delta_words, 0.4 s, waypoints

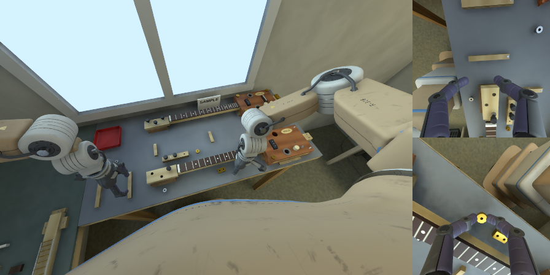R 150 616 223, 0 100 0, -64 0 -77, 13, tips 0 -14 146, 0 15 146. L -312 545 139, 0 100 0, -25 0 97, 47, tips 0 32 146, 0 -32 146. Base. Head -14 57. Camera 646, 0 84 54, 100 0 0

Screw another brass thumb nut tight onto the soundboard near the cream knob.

R right 16 up 71 away 4 ccw 19 close 13t500511496i500484494 L right 0 open 1t500500500i500499500 B500500500 E500500
